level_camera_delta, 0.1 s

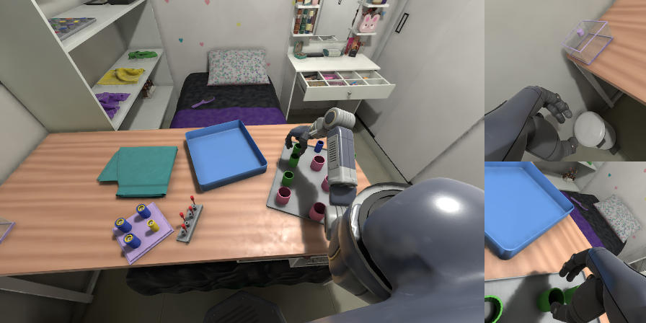R 219 559 557, -1 100 -2, -54 1 84, 41, tips 15 19 124, 24 75 126, 6 75 126, -10 40 66, -22 39 60. L -580 498 -19, 0 100 0, 98 0 -19, 29, tips 14 -25 124, 24 -69 125, 6 -69 125, -10 -40 66, -21 -39 60. Base. Head -26 49. Camera 665, 0 75 66, 100 0 0

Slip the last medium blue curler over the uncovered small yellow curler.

R545500528501510499501t499501500m500500500r500500500l500500500 L500500500500500500499t500500500m500500500r500500500l500500500 B500500500
